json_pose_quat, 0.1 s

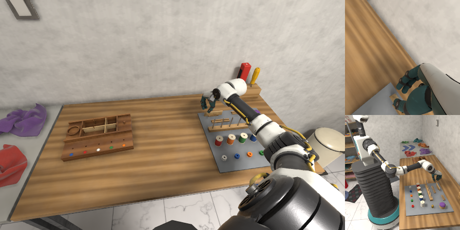R 474 -595 872, 3 -1 -100, 100 -9 3, 17, tips 15 31 125, 24 63 126, 6 63 125, -10 40 66, -21 39 59. Base. Head -37 43. Camera 75 -56 1452, 56 -44 -70, -60 -80 2
{"arm": {"position": [0.474, -0.595, 0.872], "rotation": [0.013, 0.737, 0.675, 0.006], "gripper": 0.017, "thumb": [0.015, 0.031, 0.125], "index": [0.024, 0.063, 0.126], "middle": [0.006, 0.063, 0.125], "ring": [-0.010, 0.040, 0.066], "little": [-0.021, 0.039, 0.059]}, "base": [0.000, 0.000, 0.000], "head": [-0.643, 0.743]}

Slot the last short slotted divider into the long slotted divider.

{"arm": {"position": [0.465, -0.623, 0.868], "rotation": [0.009, 0.791, 0.612, 0.000], "ring": [-0.010, 0.040, 0.065]}, "head": [-0.641, 0.743]}
